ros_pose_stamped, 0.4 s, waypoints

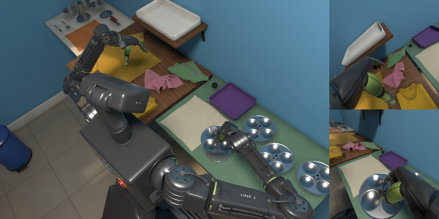R 372 -72 122, -22 45 -86, 90 44 -1, 7, tips 16 32 124, 15 62 125, 6 45 63, -10 43 56, -22 42 51. L 377 430 318, 0 0 -100, -100 0 0, 96, tips 15 12 123, 21 -106 124, 4 -106 125, -13 -107 122, -28 -104 102. Base. Camera -121 -529 1182, 33 55 -77, 72 -67 -18
right_pose: {position: {x: 0.3715, y: -0.0718, z: 0.1222}, orientation: {x: -0.513, y: -0.818, z: -0.136, w: 0.222}}
right_gripper: {position: 0.0069}
right_thumb: {thumb_x: 0.0159, thumb_y: 0.0315, thumb_z: 0.1239}
right_index: {index_x: 0.0153, index_y: 0.0620, index_z: 0.1251}
right_middle: {middle_x: 0.0064, middle_y: 0.0449, middle_z: 0.0625}
right_ring: {ring_x: -0.0101, ring_y: 0.0434, ring_z: 0.0558}
right_little: {little_x: -0.0220, little_y: 0.0417, little_z: 0.0508}
left_pose: {position: {x: 0.3766, y: 0.4302, z: 0.3179}, orientation: {x: 0.707, y: -0.707, z: 0.000, w: 0.001}}
left_gripper: {position: 0.0960}
left_thumb: {thumb_x: 0.0151, thumb_y: 0.0120, thumb_z: 0.1231}
left_index: {index_x: 0.0211, index_y: -0.1057, index_z: 0.1242}
left_middle: {middle_x: 0.0040, middle_y: -0.1062, middle_z: 0.1253}
left_ring: {ring_x: -0.0126, ring_y: -0.1069, ring_z: 0.1215}
left_little: {little_x: -0.0281, little_y: -0.1044, little_z: 0.1022}
base: {forward: 0.0000, left: 0.0000, turn_left: 0.000}

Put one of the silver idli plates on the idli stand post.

right_pose: {position: {x: 0.3720, y: -0.0723, z: 0.0535}, orientation: {x: -0.517, y: -0.815, z: -0.139, w: 0.220}}
right_gripper: {position: 0.0000}
right_thumb: {thumb_x: 0.0169, thumb_y: 0.0465, thumb_z: 0.1188}
right_index: {index_x: 0.0180, index_y: 0.0473, index_z: 0.1199}
right_middle: {middle_x: 0.0063, middle_y: 0.0450, middle_z: 0.0626}
right_ring: {ring_x: -0.0103, ring_y: 0.0436, ring_z: 0.0556}
right_little: {little_x: -0.0216, little_y: 0.0417, little_z: 0.0508}
left_pose: {position: {x: 0.3772, y: 0.4304, z: 0.3175}, orientation: {x: 0.707, y: -0.707, z: 0.000, w: 0.001}}
base: {forward: 0.0000, left: -0.0003, turn_left: 0.000}
